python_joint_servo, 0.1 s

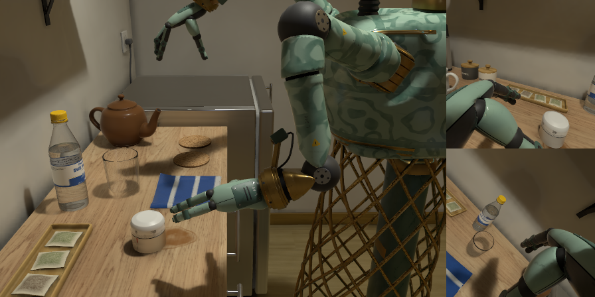R joints 144 -4 52 71 123 61 -119, 460 20 304, 0 0 -100, 100 0 0, 81, tips 13 -10 103, 18 89 104, 3 90 105. L joints 121 30 -39 116 -51 81 77, 403 348 117, 60 -56 -57, -74 -66 -12, 81, tips 13 10 103, 18 -89 104, 3 -89 105. Torso joints 674. Camera 357 927 459, 1 -92 -39, -100 -1 -1
right.servo_j([2.518, -0.068, 0.899, 1.245, 2.143, 1.064, -2.084])
right.gripper.move(0.081)
right.move_thumb(0.013, -0.010, 0.103)
right.move_index(0.018, 0.089, 0.104)
right.move_middle(0.003, 0.090, 0.105)
left.servo_j([2.114, 0.518, -0.681, 2.017, -0.893, 1.412, 1.343])
left.gripper.move(0.081)
left.move_thumb(0.013, 0.010, 0.103)
left.move_index(0.018, -0.089, 0.104)
left.move_middle(0.003, -0.089, 0.105)
torso.move(0.674)

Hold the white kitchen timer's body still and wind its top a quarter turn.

left.servo_j([1.982, 0.611, -0.483, 1.924, -0.789, 1.416, 1.343])
